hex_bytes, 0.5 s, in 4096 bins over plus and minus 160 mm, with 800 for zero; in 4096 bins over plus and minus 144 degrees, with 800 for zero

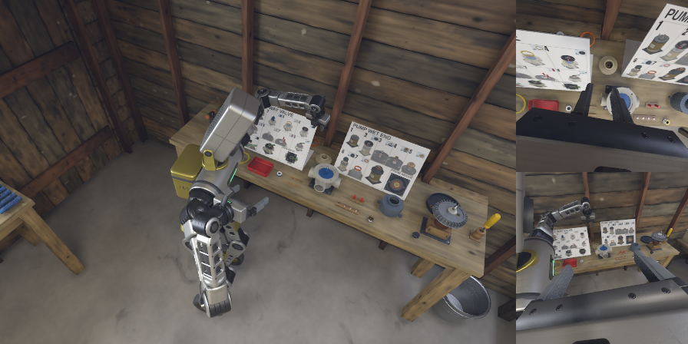R -5 821 632, 60 29 75, 80 -19 -57, 110. L 339 1038 1246, 22 93 30, 81 0 -59, 32. Base. Camera 1352, 2 75 67, 100 -2 0

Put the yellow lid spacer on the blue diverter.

8048038118008008000007FF7EE7FF800800800B5C8008008C9
